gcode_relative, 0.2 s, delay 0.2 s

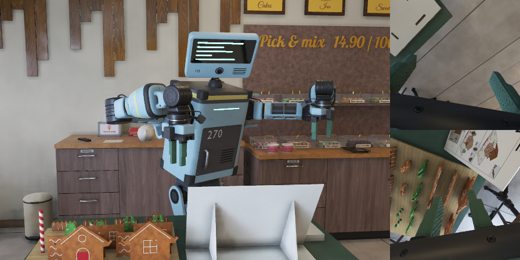R 417 -528 1127, -1 0 -100, 100 0 -1, 36. L 493 212 1152, 0 0 -100, 0 100 0, 110. Base. Camera 1323 -1241 1367, -75 65 -12, 66 76 0

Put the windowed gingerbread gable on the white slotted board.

T1 G91 G1 X0.7 Y-26.0 Z-23.6 A-0.4 B0.0 C-8.1 S36.2
